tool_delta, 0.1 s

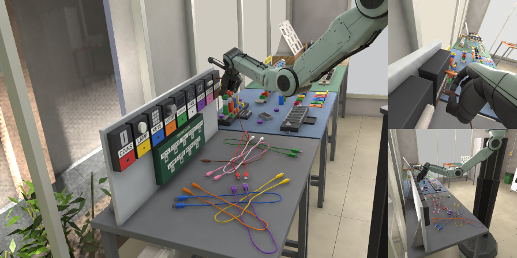R 102 492 1671, -36 92 19, 48 0 88, 0, tips 21 43 129, 27 68 131, 8 54 75, -14 52 67. Base. Camera 1550, -3 36 93, 100 8 0

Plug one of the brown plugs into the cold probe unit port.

R503499500500500500500t504520489i502481488m500500499r500500500 B500500500
